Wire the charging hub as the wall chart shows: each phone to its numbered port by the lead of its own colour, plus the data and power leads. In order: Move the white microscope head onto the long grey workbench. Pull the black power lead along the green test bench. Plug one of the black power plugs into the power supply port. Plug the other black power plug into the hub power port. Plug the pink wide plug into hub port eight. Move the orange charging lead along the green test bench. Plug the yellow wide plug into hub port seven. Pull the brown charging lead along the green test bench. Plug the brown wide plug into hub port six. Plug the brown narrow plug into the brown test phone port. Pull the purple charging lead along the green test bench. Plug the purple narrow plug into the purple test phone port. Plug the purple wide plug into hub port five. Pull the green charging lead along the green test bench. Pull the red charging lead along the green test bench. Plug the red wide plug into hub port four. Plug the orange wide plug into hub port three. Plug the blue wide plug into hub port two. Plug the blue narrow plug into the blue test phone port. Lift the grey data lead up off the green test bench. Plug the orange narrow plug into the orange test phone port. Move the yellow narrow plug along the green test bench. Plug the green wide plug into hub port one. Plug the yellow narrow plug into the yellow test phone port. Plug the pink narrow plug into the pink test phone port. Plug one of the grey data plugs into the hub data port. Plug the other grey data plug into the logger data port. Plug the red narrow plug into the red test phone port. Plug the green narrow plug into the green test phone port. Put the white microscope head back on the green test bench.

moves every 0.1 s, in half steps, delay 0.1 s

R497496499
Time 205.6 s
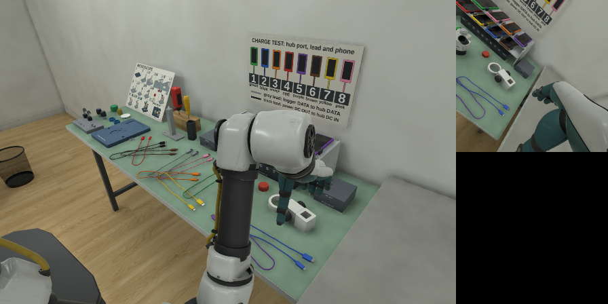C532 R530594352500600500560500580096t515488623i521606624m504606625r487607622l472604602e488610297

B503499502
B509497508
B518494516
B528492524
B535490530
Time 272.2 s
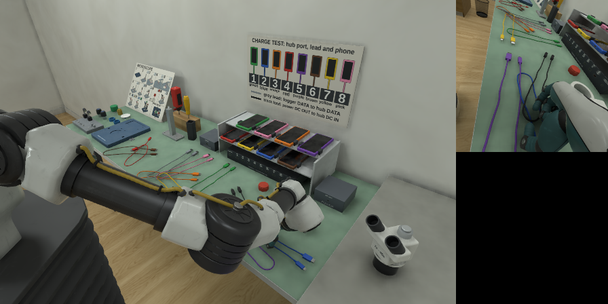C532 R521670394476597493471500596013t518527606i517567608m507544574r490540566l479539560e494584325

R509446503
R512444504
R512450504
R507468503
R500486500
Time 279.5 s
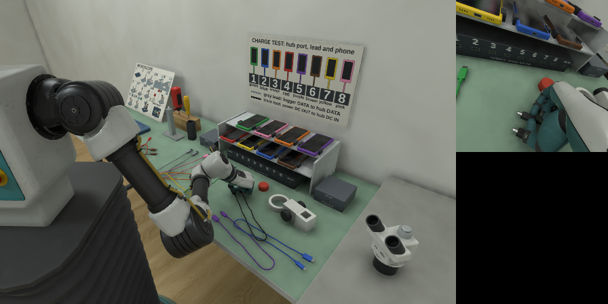C532 R506673455493598520595500530000t518535605i518557608m506544574r490540565l478539559e472619358

R501504497t502517491i504482488m500500497r500500497l501501497
R501494497m500500497r500500497
R499474496m500500497r500500497l500500498
R499454496t501516491i503484489m500500497r500500497l500500498
R499446496t501511494i503488492m500500497l500500498
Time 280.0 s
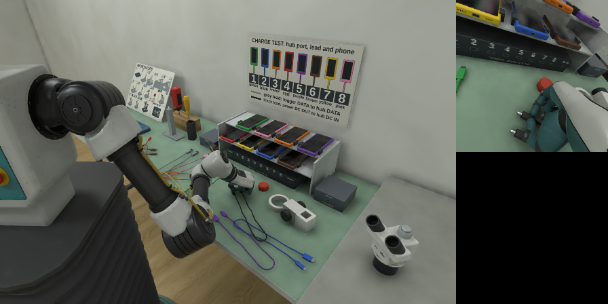C532 R506671455494598520596500530000t518535606i519556609m507544568r490540560l479540555e473618357

R498454497t500508496i501491494m500500497r500501497l500501498
R497472499i502491495m500500497l500501498
R497490499l500501498
Rm500501498r499501499
hold
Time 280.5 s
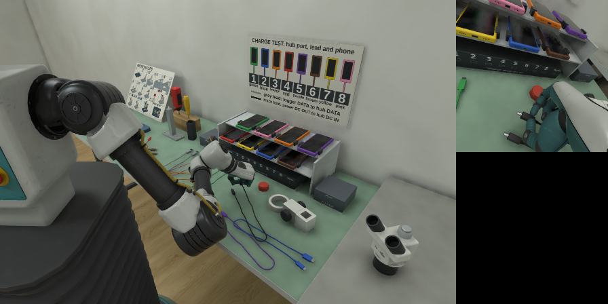C532 R506662454494598520596500530000t518535606i518556609m507544564r491541557l478541552e479614355

R501498502
R507510503r500502499l500501500
R513524506
R517534508
R520536508
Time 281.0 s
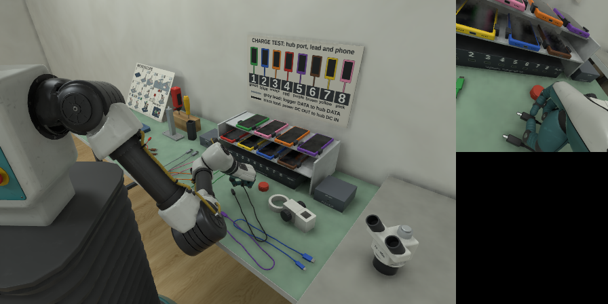C532 R508665454494598520596500530001t518535606i519556609m507545563r490543556l478542551e479615356

R513532506
R504526502t500506497i501493496
R500514500t500502499i500498499
R499504498t500499500i500501500
R499508498t500496501i500503500
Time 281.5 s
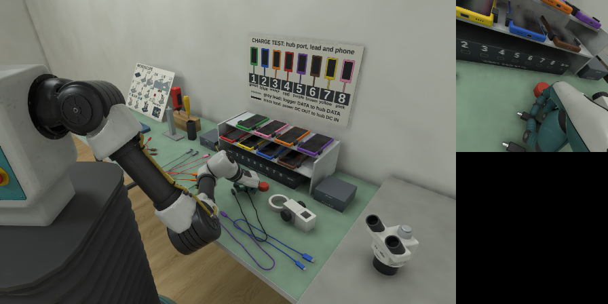C532 R511673455494598520595500530001t518535606i518556609m507545563r490543556l478542551e476617359

R500512500t500494502i499505500
R498506501t500494502i499507500m500499505r500498504l501498503
Rt500499500i499505500m500498507l500499503
Rt500504500i501495500m500499510r500498510l501498508
Ri501495500
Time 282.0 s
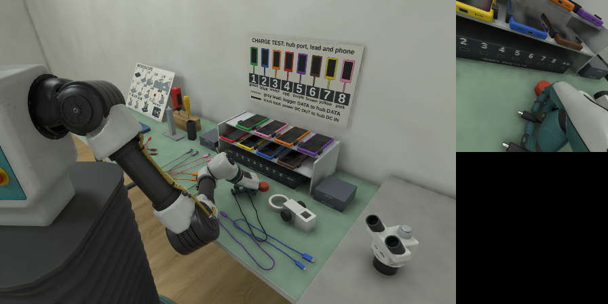C532 R511674455494598520595500530008t518530606i518563608m507543567r490541559l478541553e475618359

Rt500504500i501495500
Rt500503500i501495500r500500501
Rt499501500i500495500
Rt500504497i500495496m500500499r500500499l500500499
Rt501511493i502489492m500500497r500500497l500500497
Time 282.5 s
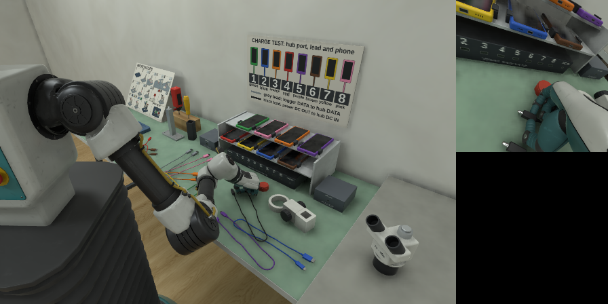C532 R511674455494598520596500530001t518534607i519556609m507543574r490540566l479539560e475618359

Rt502517490i503485489
Rt502514492i503486491m500500497r500500497l501500497
R498492501t502516491i503485490m500500497r500500497
R498482501m500500497r500500497l501501498
R499466498t501512493i502488492m500500497r500500497l500500498
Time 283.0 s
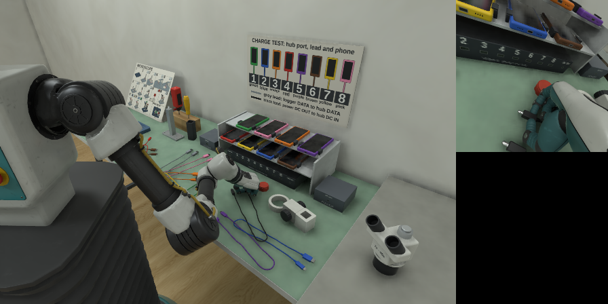C532 R511674455494598520596500530000t518535606i519556608m507543569r490540562l479540556e475618359

R501454497t501507496i502492495m500500497r500500497l500500498
R501446497t501505497i501493496m500500497l500500498
R501452497m500500497r500501497l500501498
R499470498m500501498l500501498
hold
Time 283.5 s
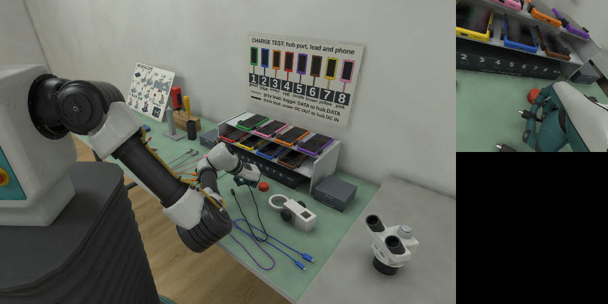C532 R511664454494598520596500530000t518535606i520556608m507543565r490541558l479540552e483611356

Rm500501499r499501499l500501499
hold
R500492500
R508470494499506498500
R520448487497514499500
R538442477497524499500
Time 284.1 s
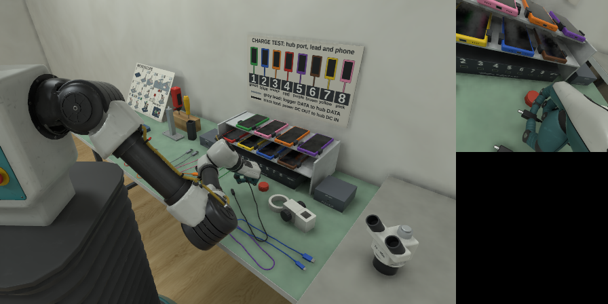C532 R512660454495598520596500528001t518535606i519556608m507545563r490542556l478542551e486608356

R554452469496534498500
R561464469498538497500t501507496i501491494r500501500
R562476471501538497500t501509495i501490493
R567486470501538497500t501508496i502491494
R571492470499540498500t500505497i501493496r500501499
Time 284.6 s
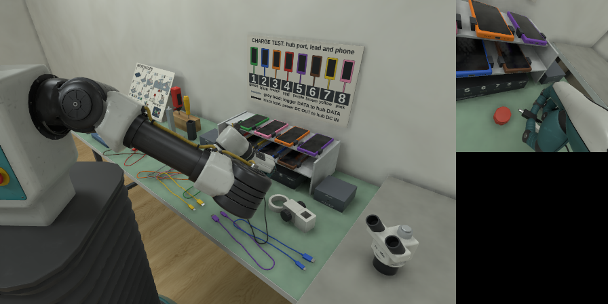C532 R527650446502598519600498499001t518535606i518557608m507545563r490542556l478542551e504586358

R574496467494538499500t500506497
R580498466492538498500t500505497
R584504461493538500500
R584512456493538500500t501506496i502492495
R583522452496538498500t501508496i502491494
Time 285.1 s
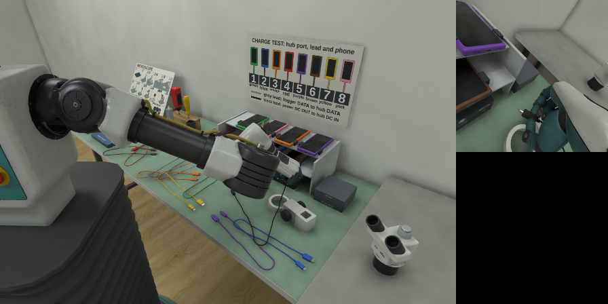C532 R548650437508599513593497463001t518535606i519557608m507545563r490543556l478542551e507580362

R581534448501538497500t501510495i503489493
R577550449504536492500t501512494i503487492
R569562456506532491500t501513493i500486491
R552564477504520492500t502515491i499485490
R534556497503510493500
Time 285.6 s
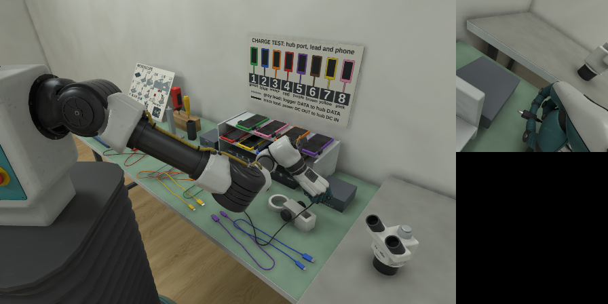C532 R571661424515598511575496434001t518535606i519556607m507545563r490543555l478542551e499596369

R512534507t502518490i504483489
hold
Rt501517491i503484491
Rt501512494i503488494m500501499
Rt500508496i502492496
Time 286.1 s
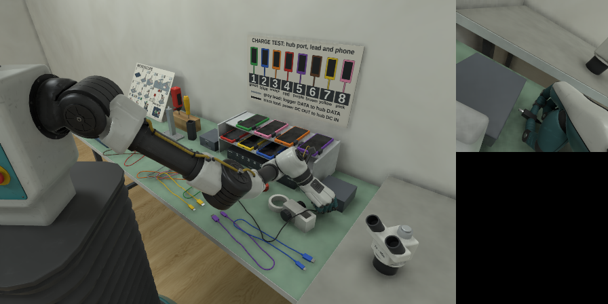C532 R576670424518598511572495431000t519535606i519555608m507545563r490543555l478542551e494603379

R497496499i502492495
hold
R496494498
hold
hold
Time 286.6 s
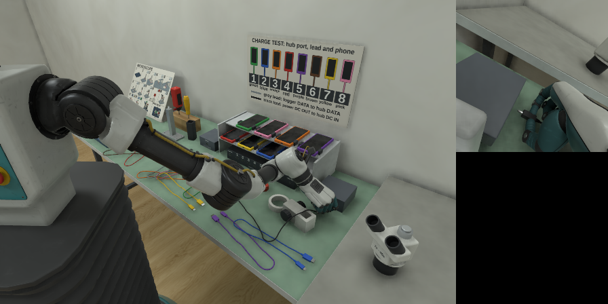C532 R576670424518598511572494431001t518534607i520555608m507546562r490543555l478542551e494603378

hold
R504496502499502498500
R507496507497504499500
R505496511
R504494509
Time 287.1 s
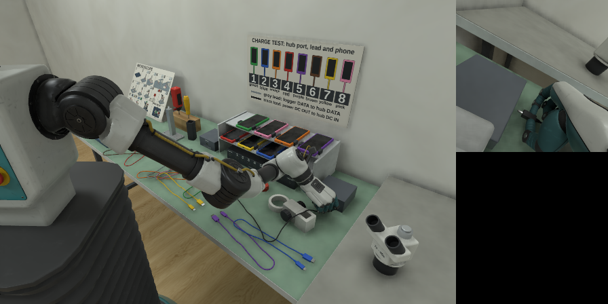C532 R577669424518598510571494430001t518534607i520555608m507546562r490543555l478542551e493603381

R503494505
R503496505
R503496505501504497500
R504494507502508499500
R506492508500514500500t502511495i501489494m500499501
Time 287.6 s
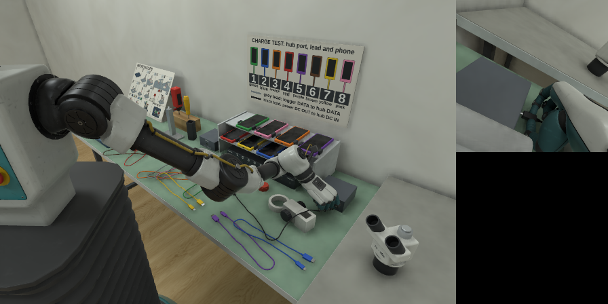C532 R578669426519598509570493429001t517534606i520556608m507546562r490543555l478542551e492603387

R505492511500516500500t503513493i502488492
R505492511t505515492i503486491
R506494508499504498500t506516491i504485489
R507492507t506518490i504483488
R506490508t506519489i504482487
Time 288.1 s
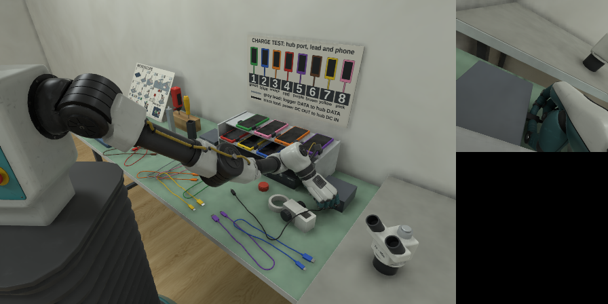C532 R580670428519598507564493423001t515534606i518556609m507545563r490543555l478542551e490601399

R506490508502500499500
hold
R502490503
hold
hold
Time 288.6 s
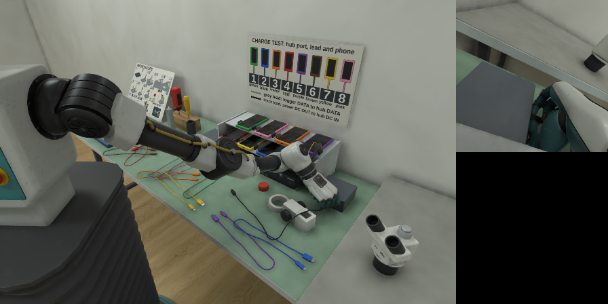C532 R580670429519598507563493423001t514535606i519556609m507545563r490543555l478542551e489600402

R500492500t506515492i503486491
R497494499500500500500t502505498i501495498
Rt500499500i500501500
R497496499t500497500i500503500
Rt500495500i499505500
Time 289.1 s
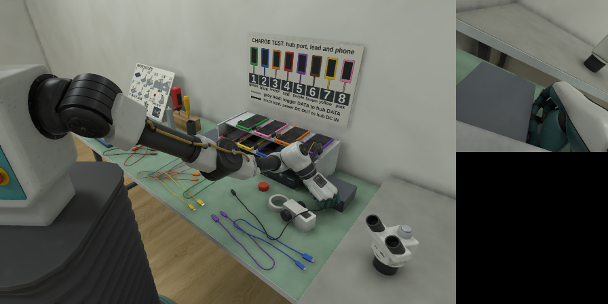C532 R580670429519598507564493423001t514534606i519556609m507545563r490543555l478542551e490600402

Ri500504500
Rt501499500i500504500m500499503r500499502l500499501
Rt503502500i500502499m500499506r500498506l501497503
Rm500500506r500499504l501498505
R495494496m500500506r500497504
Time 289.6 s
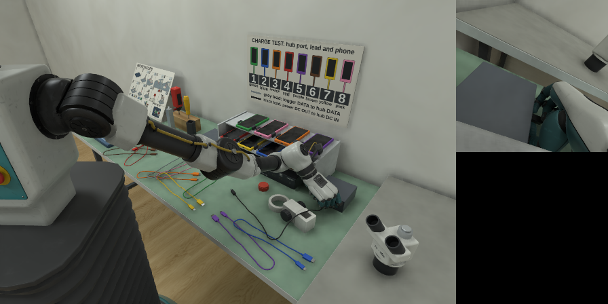C532 R581670429519598507563493423007t515530606i518562608m507544566r490542558l478540552e489600403

R493492490503500501500t501501500m499500506r500499506l500501504
R486492483506496501500l500501503
R481492479507492503500m500500502
R477492477508490504500l500500501
R478492478506490506500i500499500l500499501
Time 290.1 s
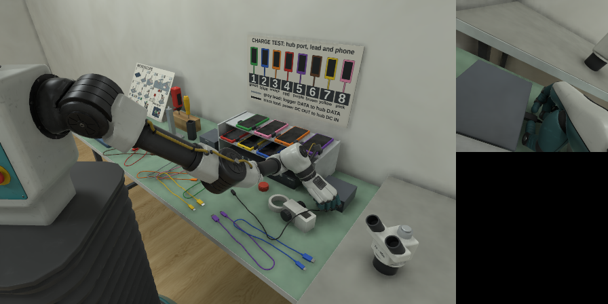C532 R578670427518598511566496425006t517532606i518562608m506543574r490540566l479540558e492603390

R483496485
R492496496501498502500
hold
Rt500505500i500495500
hold
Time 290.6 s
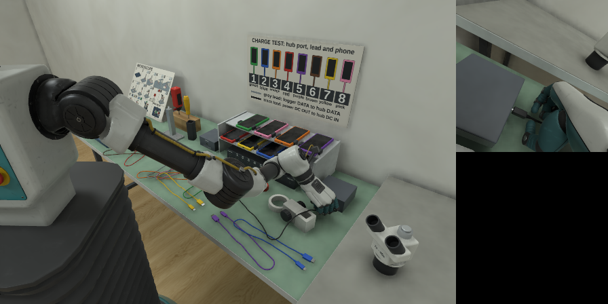C532 R575669424515598514569500428005t517532606i518562608m506544574r490540566l478539559e495602379

Ri500495500
Ri501495500
Ri501495500
Rt501502500i501495500
Rt500503500
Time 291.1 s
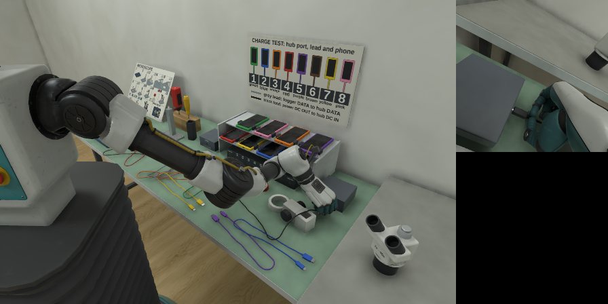C532 R576669424515598514569500428000t517537606i519554608m506544574r490540566l478539559e495602379

Rt500499500i500499500
Rt501504497i501495496m500500499r500500499
Rm500500498r500500498l501500499
Rt501505498i501495497l501500498
R500492500t501506498i501494497m500500498r500500498
R502490499t501507497m500500498r500501498l500500498
R503490501i500493495m500500498r500501498
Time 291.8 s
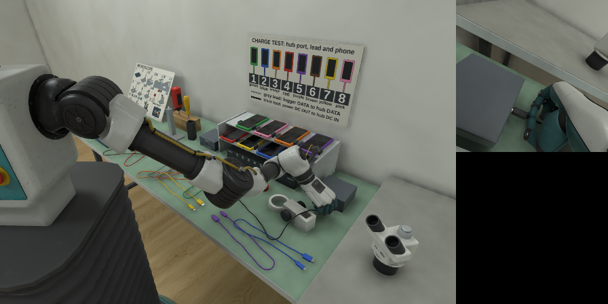C532 R576669424515598514569500428000t517537607i520552608m507544572r490540564l479539557e495601379

R503494505
R503494508t502508495i501492494m500500498r500500498l500501499
R504494509
R507492510t503510495i502491494l500501499
R508492512
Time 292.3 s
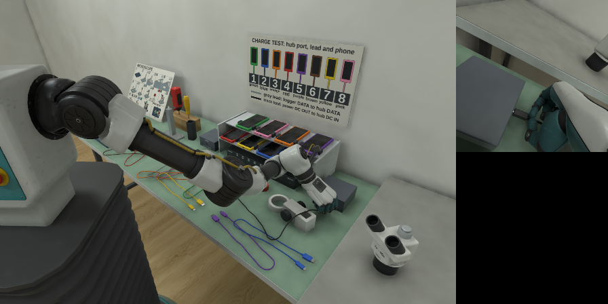C532 R576669424515598514569500428000t515537606i519552608m507544569r490541561l478540555e495601381

R508494512t504511494i502490493m500500499r500501499
R506494513
Rt505512493i503489492m500500498l501500499
hold
Rt505513493i503487492r500500499l500500499
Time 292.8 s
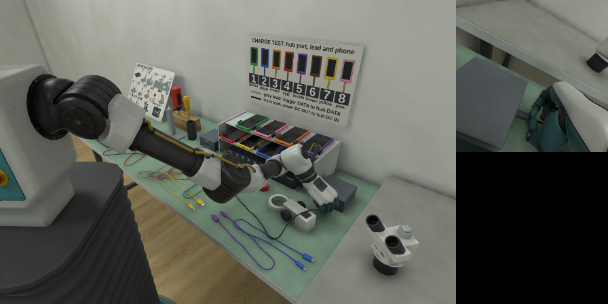C532 R577669425515598514569500427000t514538606i519552608m507544567r490542560l479541555e494602384

hold
R503492508t505514492i503487491r499500499l500500499
R499492503t505509495i502493494m500500502r500500501l501500501
R495494496500500500500t504500498i500503498r500500502l501498503
R495494496t503495500i499510499m500500507r500497504l501498504
R496492498t503494501i499510500r500497504
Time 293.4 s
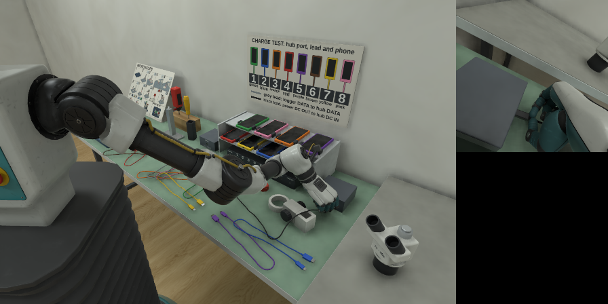C532 R577669425515598514569500428000t515537606i519552607m507544568r490542560l479540555e495602382

R495490496r500499503l500500502
R491482497498502501500t501494501i499505501
R478464503491502508500t500496500r500501501l500500501
R460448512485498517500t500498499r500501501l500500501
R438440534476488525500t500501500r500501501
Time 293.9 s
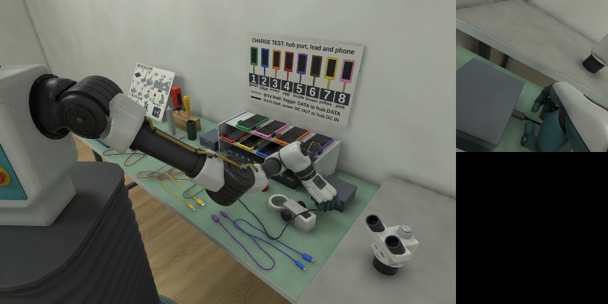C532 R575665425512599511568500427009t518529607i518564608m507544574r490540565l479539558e496600380

R420440553468476531500
R413446565467460527500
R416450568472446519500
R423458565479438512500
R434462560487434506500
